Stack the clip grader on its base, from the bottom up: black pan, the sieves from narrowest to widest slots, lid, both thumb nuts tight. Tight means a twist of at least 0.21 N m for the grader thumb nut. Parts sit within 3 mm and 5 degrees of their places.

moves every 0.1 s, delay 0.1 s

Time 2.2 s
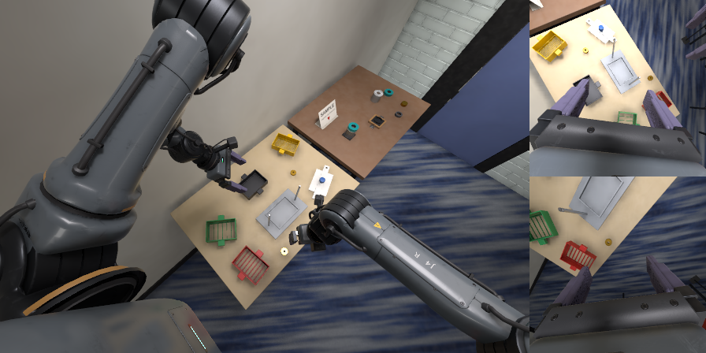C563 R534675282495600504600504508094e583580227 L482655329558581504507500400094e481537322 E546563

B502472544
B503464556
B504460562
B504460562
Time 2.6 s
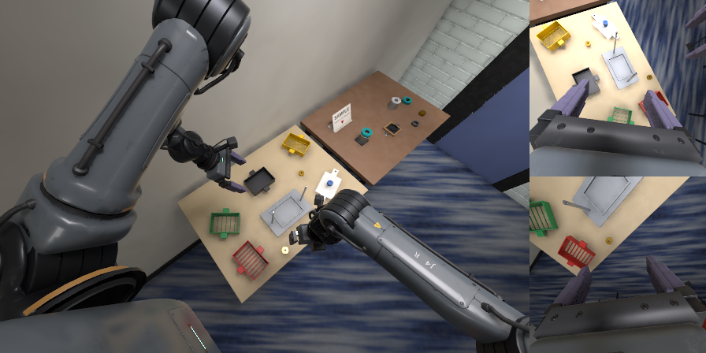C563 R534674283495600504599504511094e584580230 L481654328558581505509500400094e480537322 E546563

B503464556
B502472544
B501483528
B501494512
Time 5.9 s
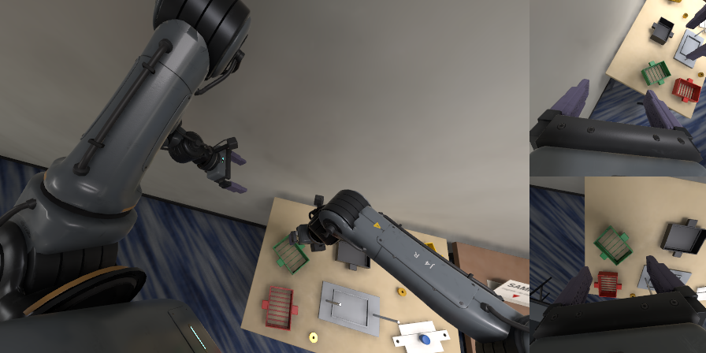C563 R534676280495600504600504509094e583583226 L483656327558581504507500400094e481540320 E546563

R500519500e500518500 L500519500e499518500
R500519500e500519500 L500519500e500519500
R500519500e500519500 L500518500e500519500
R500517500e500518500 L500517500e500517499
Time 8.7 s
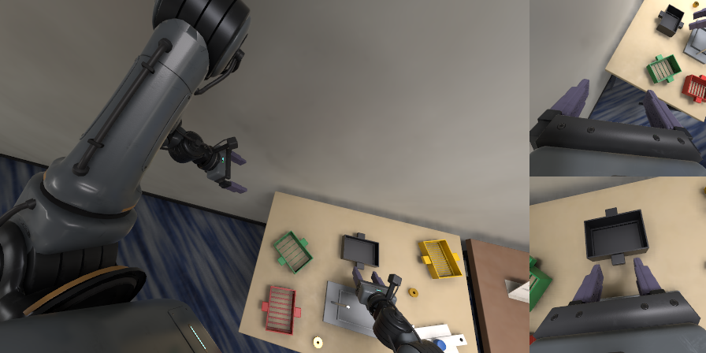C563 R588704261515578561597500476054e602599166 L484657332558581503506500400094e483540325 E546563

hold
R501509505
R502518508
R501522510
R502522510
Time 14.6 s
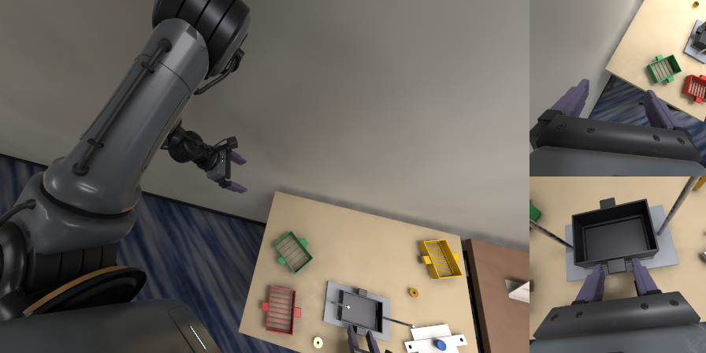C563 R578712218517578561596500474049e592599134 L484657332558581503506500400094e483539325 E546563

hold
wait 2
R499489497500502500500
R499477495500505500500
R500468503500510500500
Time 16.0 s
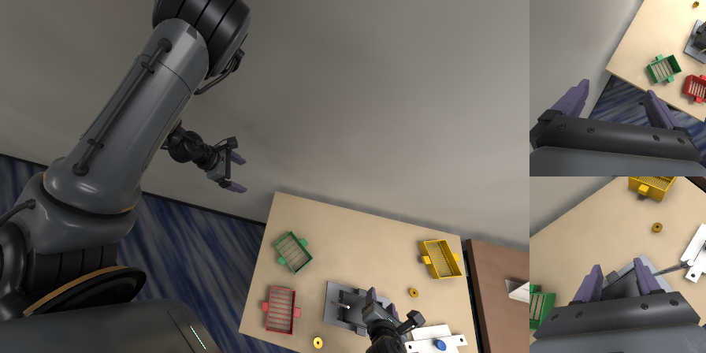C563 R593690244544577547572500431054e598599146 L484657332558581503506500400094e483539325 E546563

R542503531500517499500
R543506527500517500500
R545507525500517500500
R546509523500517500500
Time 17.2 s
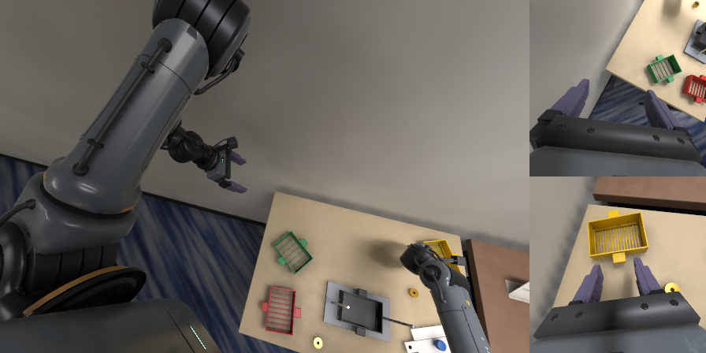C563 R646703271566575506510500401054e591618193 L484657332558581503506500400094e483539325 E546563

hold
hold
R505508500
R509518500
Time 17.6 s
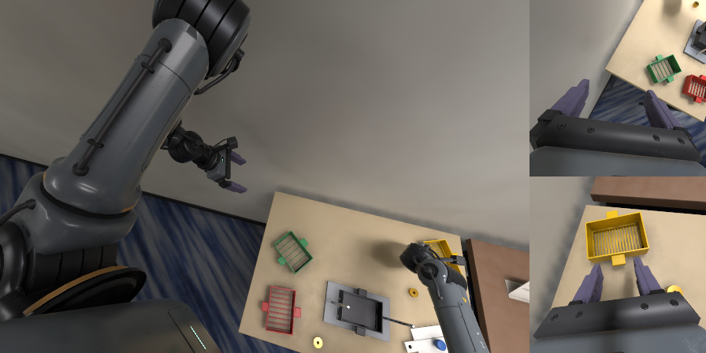C563 R647705272566575506509499400054e589618195 L484657332558581503506500400094e483539325 E546563

R510522501
R510521501
R508516501501500500500
R505510500
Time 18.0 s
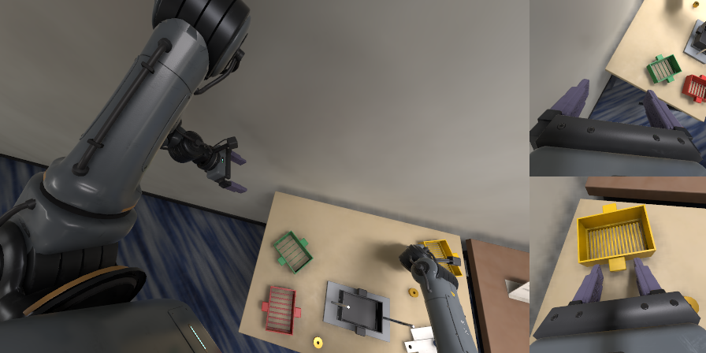C563 R652714272566575506509499400054e585620202 L484657332558581503506500400094e483539325 E546563

R502505500
hold
hold
R500500500500500500460
R500500499500500500460
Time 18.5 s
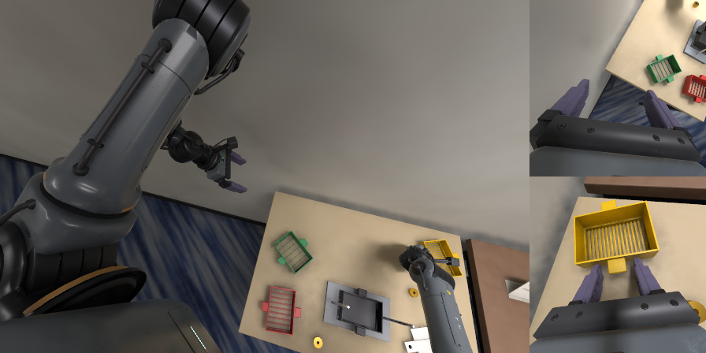C563 R653716272566575506509500400054e583621205 L484657332558581503506500400094e483539325 E546563

R500500500500500500460
hold
R500499500500500500460
R500499500500500500464
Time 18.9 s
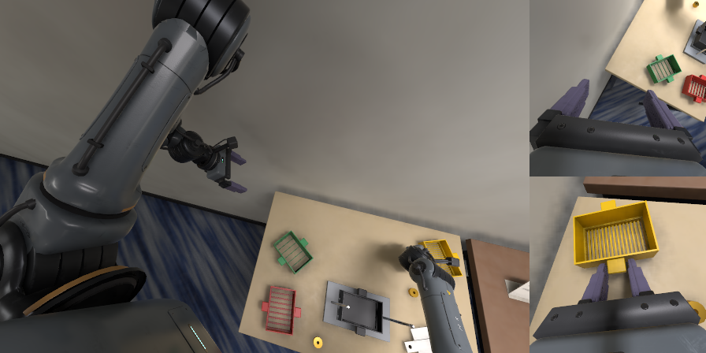C563 R653716272566575506509500400029e583621205 L484657332558581503506500400094e483539325 E546563

hold
hold
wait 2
R493491498500498500500
R485482495500495500500
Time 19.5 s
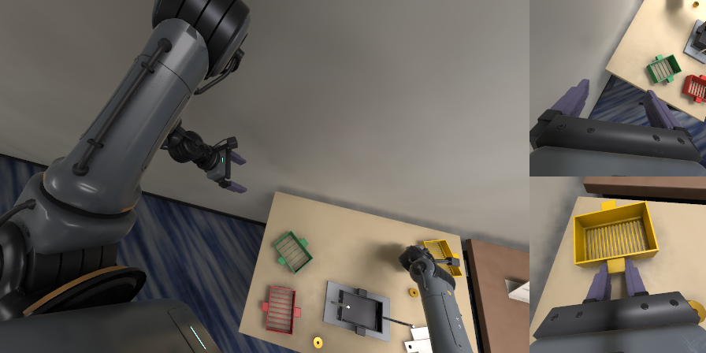C563 R653716272566575506509500400027e583621205 L484657332558581503506500400094e483539325 E546563

R478477490500490500500
R469475488500486500500
R462473488500483500500
R458472489500482500500
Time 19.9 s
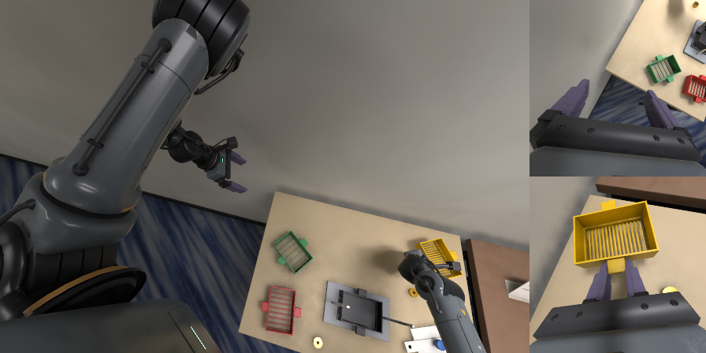C563 R643706268564575516523500403027e593617186 L484657332558581503506500400094e483539325 E546563

R455473490500481500500
R453475492500481500500
R451477495500481500500
R449479497500481500500
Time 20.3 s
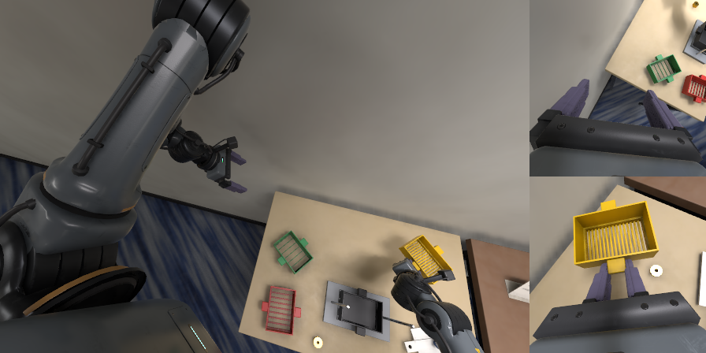C563 R623694264558575533550500413027e599609169 L484657332558581503506499400094e483539325 E546563

R449485493500481500500
R450491486500481500500
R455498475500481500500
R463503465500481500500
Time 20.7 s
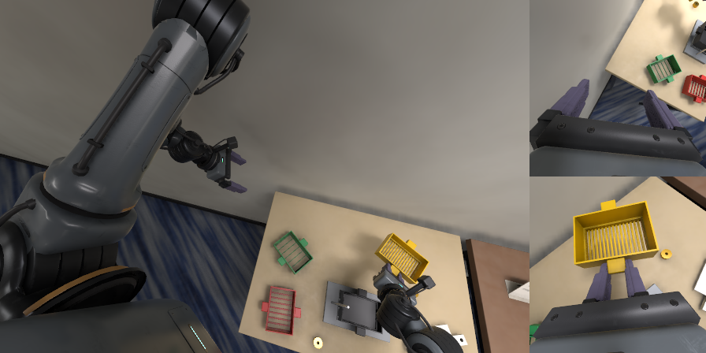C563 R604688262548575546570500428027e600603159 L484657332558581503506500400094e483539325 E546563

R470507457500481500500
R475508454501481500500
R479509453501482500500
R481510452500483500500
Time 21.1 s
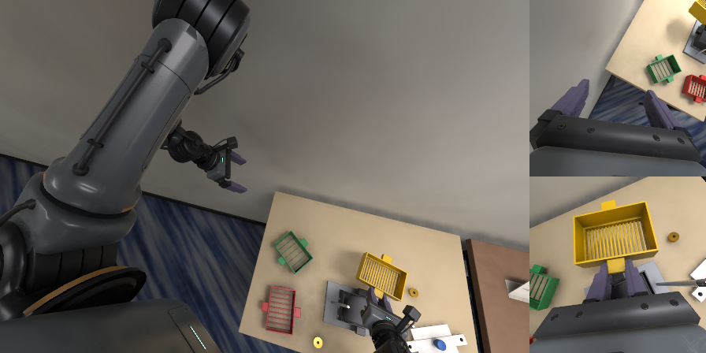C563 R588690245532575557588500452027e597597141 L484657332558581503506499400094e483539325 E546563

R484510456500487500500
R487509461500492500500
R491509471
R495508481
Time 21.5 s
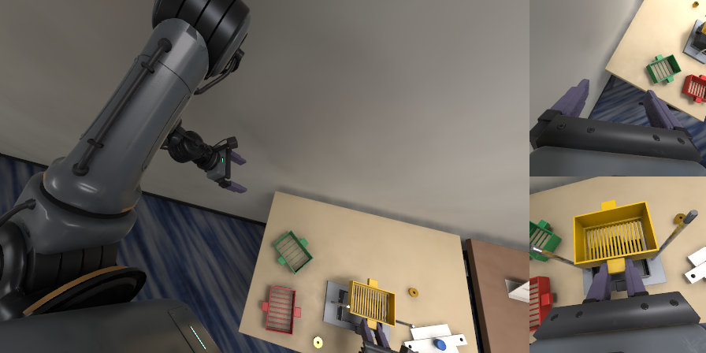C563 R579694223518575564596500473027e591591127 L484657332558581503506500400094e483539325 E546563

R498505491
hold
R500500499
hold
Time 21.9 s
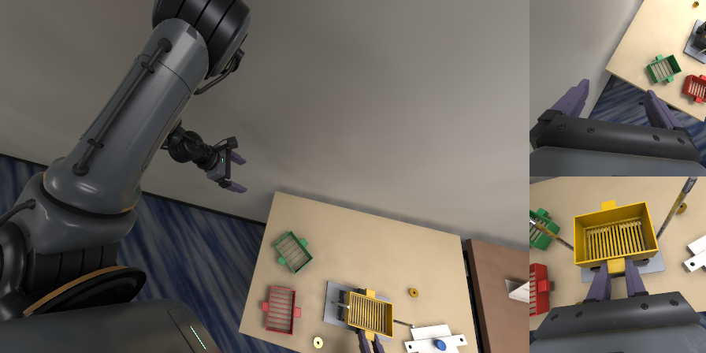C563 R578696218518575564597500474027e590590125 L484657332558581503506500400094e483539325 E546563

R500500500
R500504500501500500500e503502505
R500508501
R500508501
R500507500
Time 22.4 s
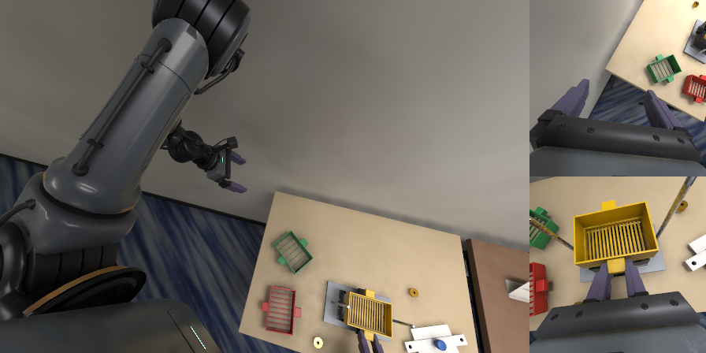C563 R578698218517575564597500474027e591591127 L484657332558581503506500400094e483539325 E546563

R500506500
R500505501
R500505500
R501505499501500500500
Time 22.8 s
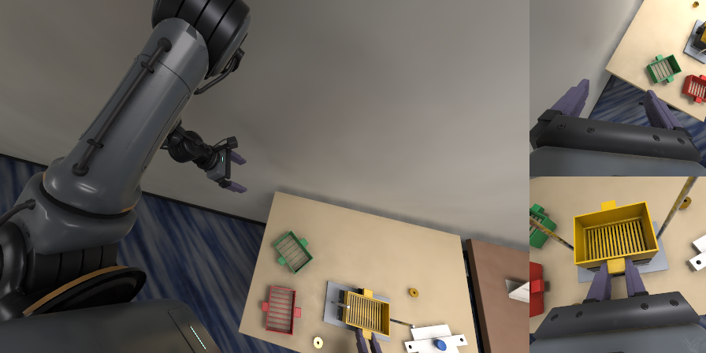C563 R578701218517575564597500474027e591593128 L484657332558581503506500400094e483539325 E546563

R500504500
R500503501
hold
hold
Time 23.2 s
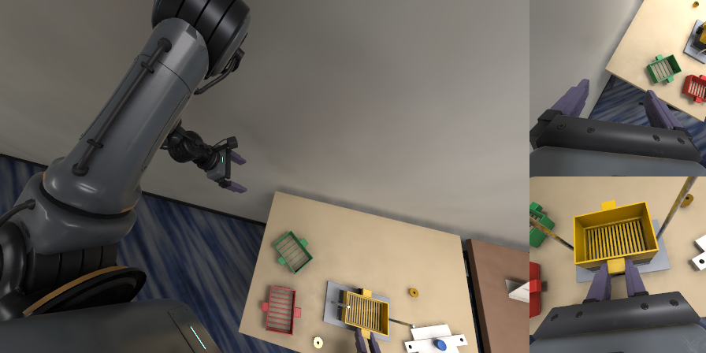C563 R578703218517574565597500474027e592595129 L484657332558581503506500400094e483539325 E546563

R500500499
hold
hold
hold
R500500500500500500527
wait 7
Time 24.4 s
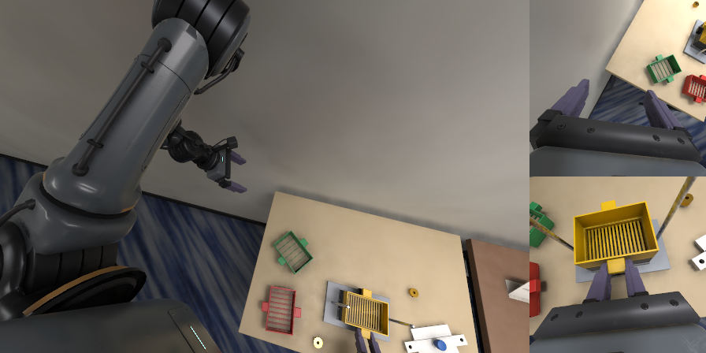C563 R578703218517574565597500474027e592595129 L484657332558581503506500400094e483539325 E546563

hold
hold
hold
hold
R499490497 L499507492
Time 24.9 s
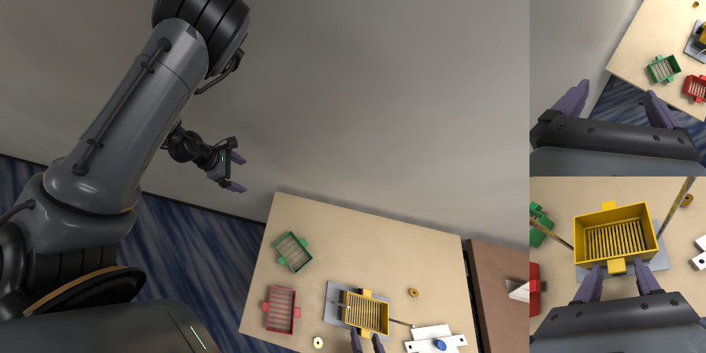C563 R578703218517574565597500474054e592595129 L484657332558581503506500400094e483539325 E546563

R499478496499499500500 L501512486
R501468501498498500500 L513504485
R504462511498497501500 L524492493
R508462524499497501500 L511487508
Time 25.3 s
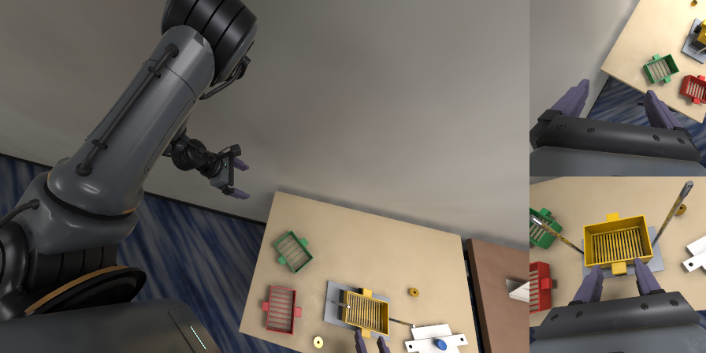C563 R577695218517575564597500475054e590588124 L486659327558581503506499400094e485541325 E546563

R509467533499497500500 L492489518
R509472540498496501500 L483497515
R511474542498496501500 L485505505
R513476542498497500500 L493505499
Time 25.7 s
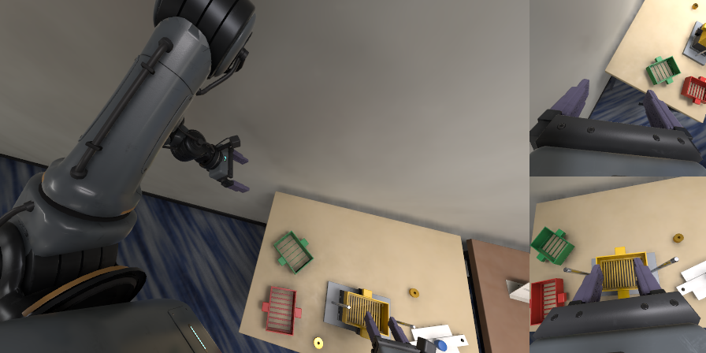C563 R581680231512577563598500480054e592584125 L486656332558581503506500400094e484538323 E546563

R512478543498497500500e520497537 L498502499
R511478545498497500500e520496540
R510478545498497500500 L500500501
R508479544498497501500
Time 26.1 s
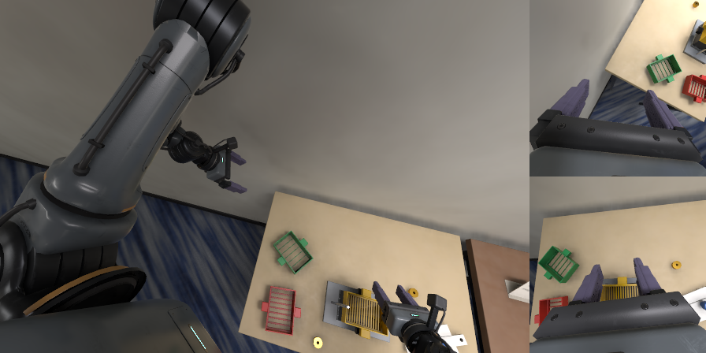C563 R587669250510578561599500485054e600584140 L484657332558581503506500400094e483540325 E546563

R508479543498497500500
R507482540498497500500
R506485535498497500500
R505489526
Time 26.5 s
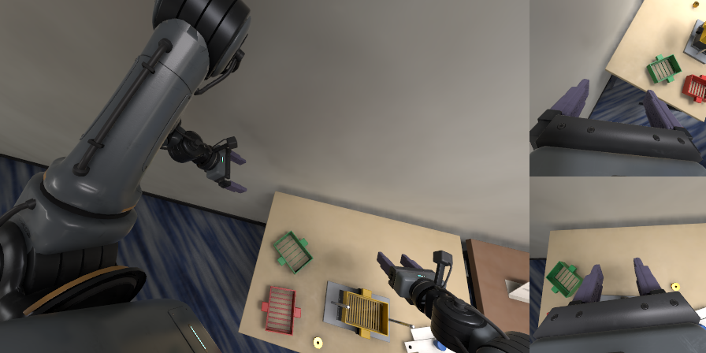C563 R590660269506580559599500490054e605582158 L484657332558581503506500400094e483540325 E546563

R504493518499499500500
R502497508
hold
R500500500
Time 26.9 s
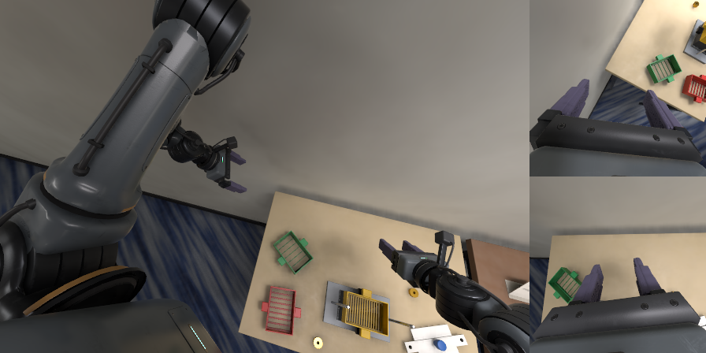C563 R592657278505581558600500492054e607581167 L484657332558581503506500400094e483540325 E546563

hold
hold
B496496498
B490490495
B483484492
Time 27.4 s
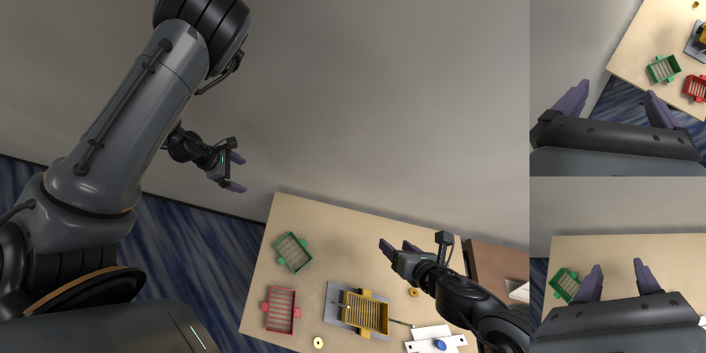C563 R592657277505581558600500492054e607581166 L484657332558581503506500400094e483540325 E546563

B477477489
B471471486
B466466483
B461462481
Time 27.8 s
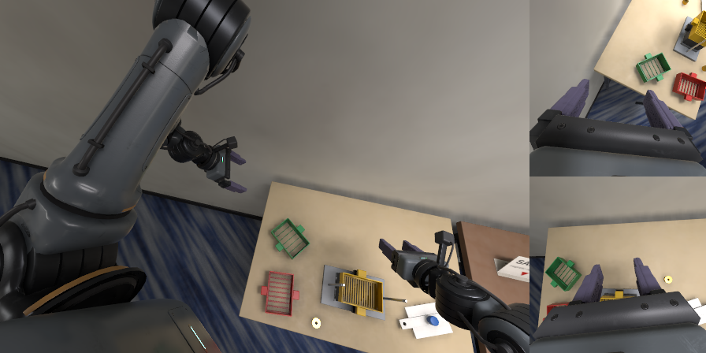C563 R590652275505581558600500492054e605576160 L482652329558581504507500400094e481535319 E546563

B457459480
B454456479
B453454477
B452454477
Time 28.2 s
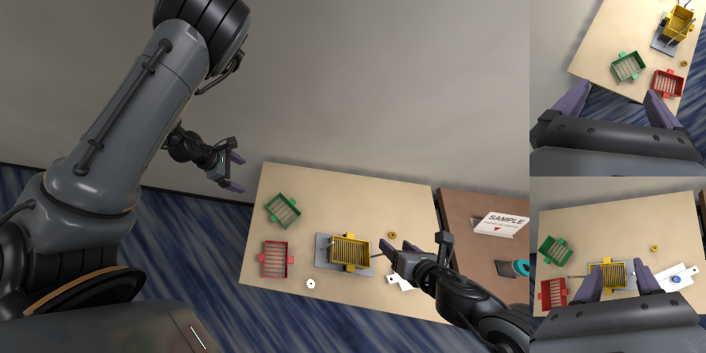C563 R590652271505581558600500492054e605575160 L482652325558581503507500400094e481534318 E546563

B452454477
B453455478
B455457479
B459460480
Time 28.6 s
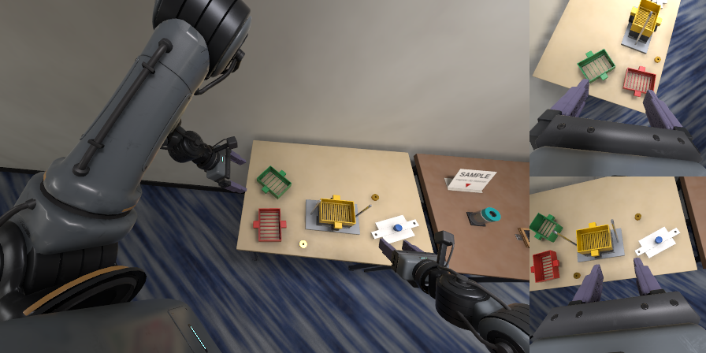C563 R590654270505581558600500492054e604578159 L481654324558581503506499400094e480536318 E546563

B463464482
B468469484
B473474487
B479480490
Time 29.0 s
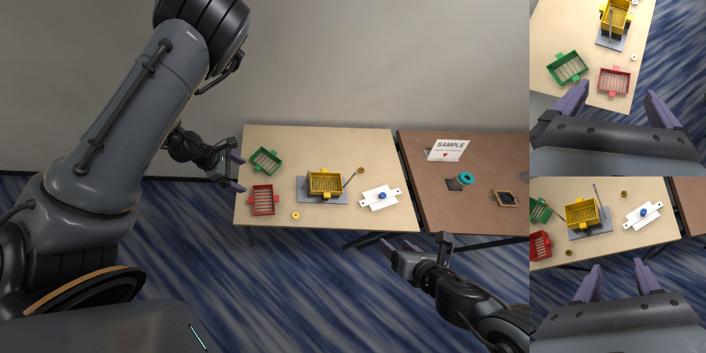C563 R591653272505581558600500492054e605576162 L483653327558581503506499400094e481535320 E546563

B486486493
B493492496
hold
hold
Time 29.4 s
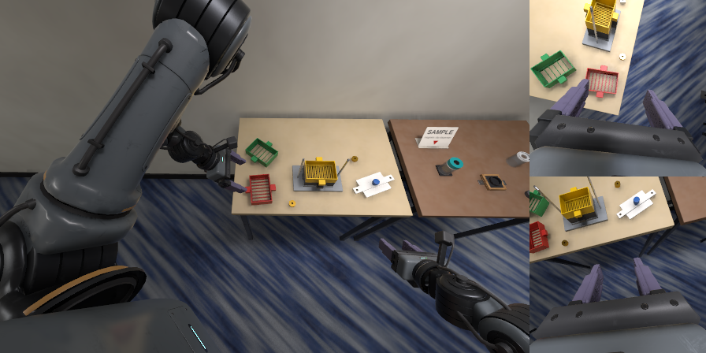C563 R589654273504581558600500493054e604578162 L480654326558581504507500400094e479537320 E546563

hold
hold
hold
L500508504500500502460
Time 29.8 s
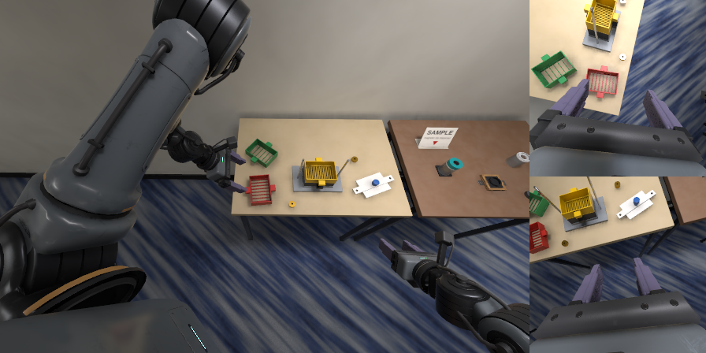C563 R589654273504581558600500493054e604578163 L480654327558581504507500400094e479537320 E546563

L500518508500500504500
L501526509499500508500
L499532511499499512500e530523485
L499535512499499515500e542533474
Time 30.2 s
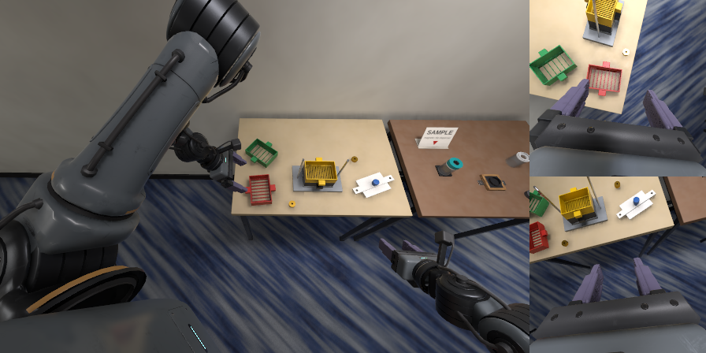C563 R589654273504581558600500493054e604578163 L480661330553585503507499400094e483541319 E546563

L499537510499499516500e544540468
L498538509499499516500e534535471
L497538509500499516500
L496538509500500516500
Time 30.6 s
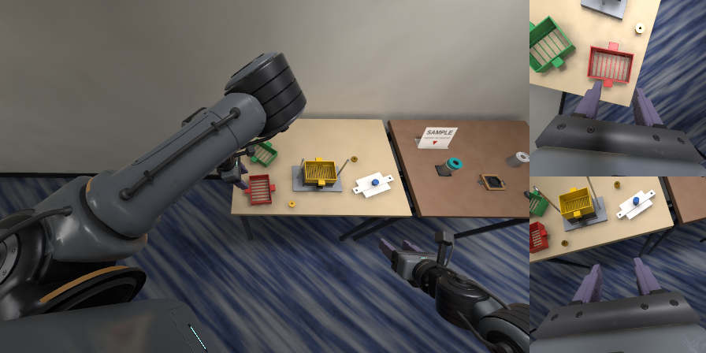C563 R589654273504581558600500493054e604578163 L480676334535594502508499400054e499557308 E546563

L497537507499500515500
L497534506499499514500
L496529505500499513500
L497522502500500509500
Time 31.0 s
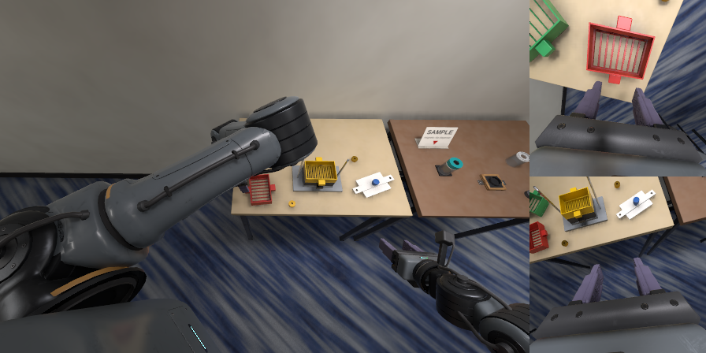C563 R589654273504581558600500493054e604578163 L478694338510600500510499400054e505569302 E546563

L499515500500500505500
L499508501501500503500
hold
L500500500500500500500
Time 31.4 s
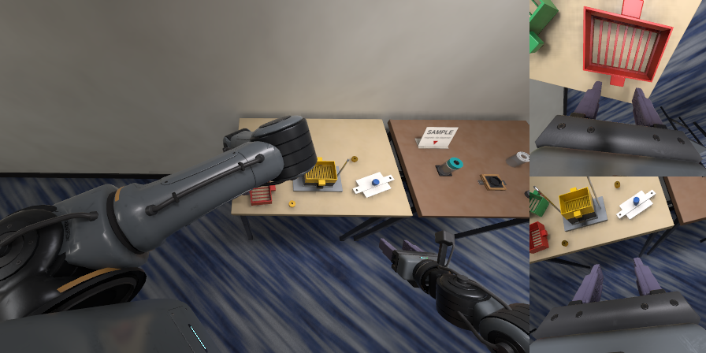C563 R589654273504581558600500493054e604578163 L477701338500600500510500400054e506574299 E546563

hold
L500501500
L500508500e497504504
L500516500e495510506
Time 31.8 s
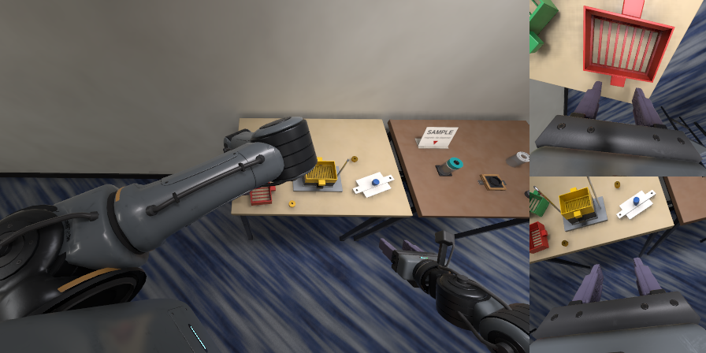C563 R589654273504581558600500493054e604578163 L477701338500600500510500400054e506575299 E546563

L500521500
L500522500
L500517500
L500510500
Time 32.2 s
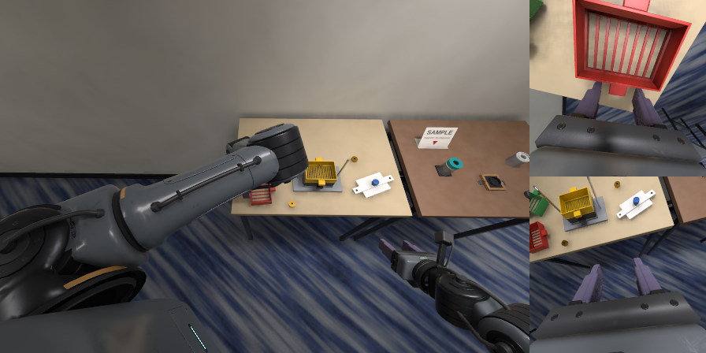C563 R589654273504581558600500493054e604578163 L477710338500600500510500400054e504581301 E546563

L500505500
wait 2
L500500500500500500460
L500500500500500500460
L500500500500500500460
hold
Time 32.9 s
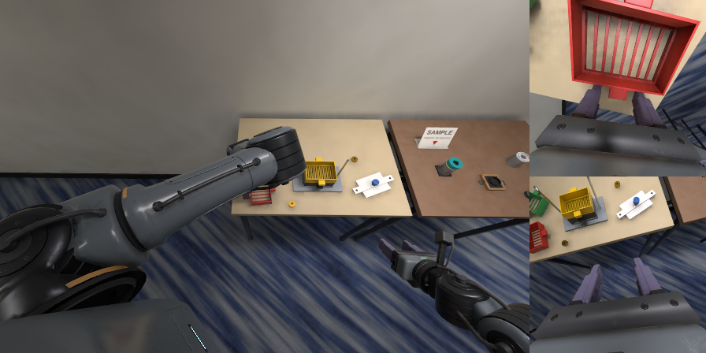C563 R589654273504581558600500493054e604578163 L477713338500600500510500400054e503583302 E546563

hold
L500500500500500500460
hold
hold
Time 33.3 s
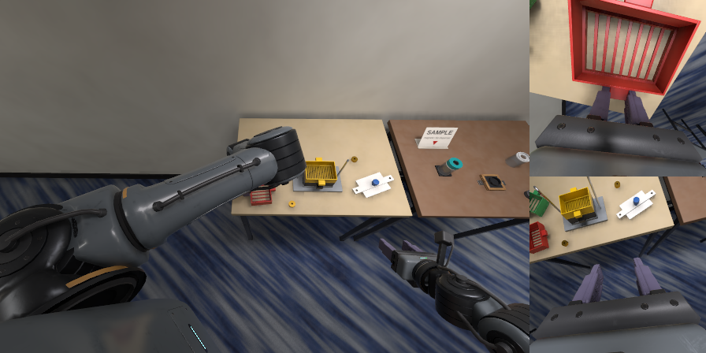C563 R589654273504581558600500493054e604578163 L477713338500600500510500400027e503583302 E546563

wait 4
L500489500
L500477500
L500465501
L497458501e506467496
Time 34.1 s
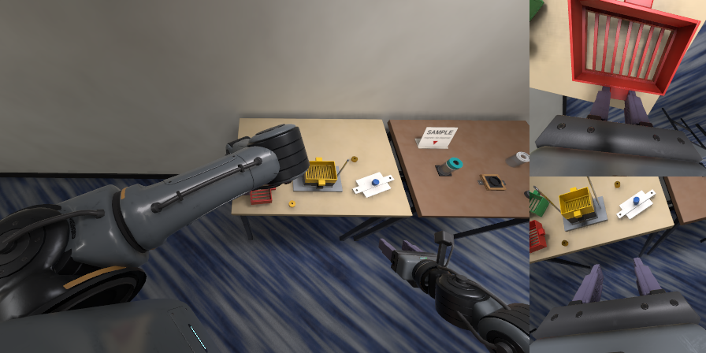C563 R589654273504581558600500493054e604578163 L477710338500600500510500400027e505580301 E546563

L496456500
L495460500
L496476500
hold
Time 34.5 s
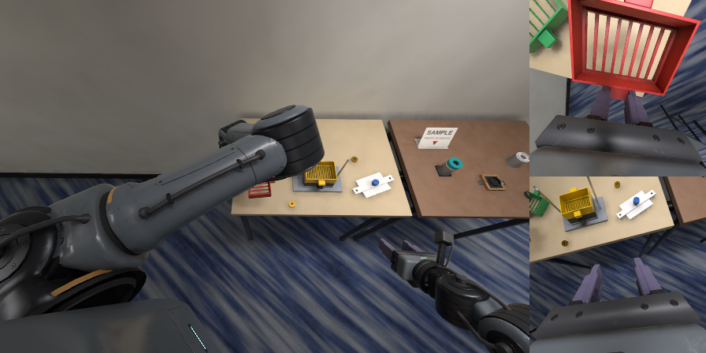C563 R589654273504581558600500493054e604578163 L475690338500600500510500400027e507566298 E546563

hold
hold
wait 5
B499499496
B497495484
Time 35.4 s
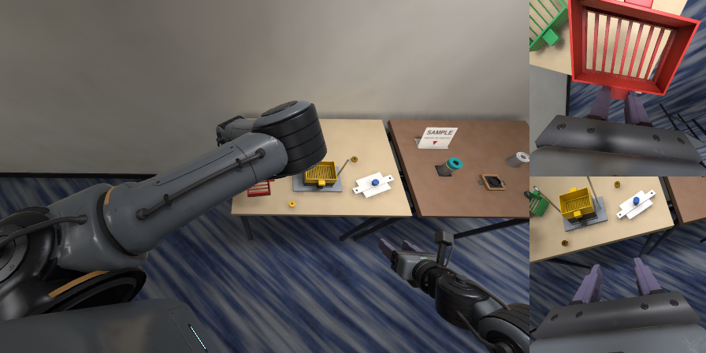C563 R589654273504581558600500493054e604578163 L475688338500600500510500400027e507565298 E546563

B493490468
L502501498 B488485453
B485482442
B484481436
